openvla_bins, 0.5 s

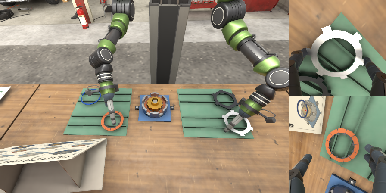R -153 69 614, 0 84 54, -35 -50 79, 120, tips 0 -69 146, 12 68 147, -12 68 147. L 418 114 618, 4 62 78, -82 47 -33, 126, tips 0 67 146, 12 -72 145, -12 -86 140. Base. Camera 588, -4 -62 -78

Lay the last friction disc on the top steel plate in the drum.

128 128 128 128 128 128 242 128 128 128 128 128 128 128 128 128 113 109 109 128 133 133 234 128 128 128 128 128 128 128 126 127 128 128 128
